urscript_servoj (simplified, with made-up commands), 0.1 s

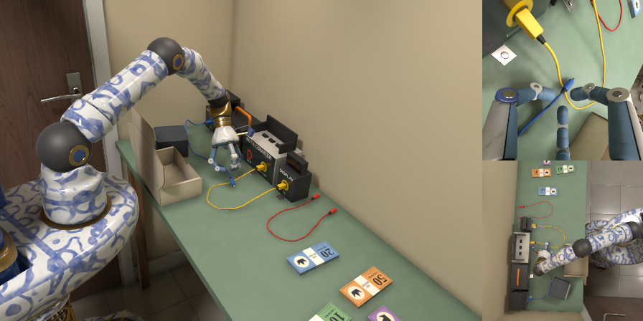R joints 0 60 6 74 145 -73 24, 555 -89 39, -29 -50 -82, -95 10 28, 26, tips 0 -21 132, 18 11 133, -18 10 132. Torso joints 541. Base. Camera -314 -730 745, 70 49 -52, 60 -80 6
servoj([-0.0032, 1.0430, 0.0998, 1.2867, 2.5305, -1.2656, 0.4203])
rq_move(208)
set_thumb([0.000, -0.021, 0.132])
set_index([0.018, 0.011, 0.133])
set_middle([-0.018, 0.010, 0.132])
set_torso([0.541])
set_base([0.000, 0.000, 0.0000])

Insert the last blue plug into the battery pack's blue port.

servoj([0.0166, 1.0324, 0.0957, 1.3498, 2.5156, -1.2050, 0.4280])
set_index([0.019, 0.011, 0.133])
set_base([0.000, 0.000, -0.0006])
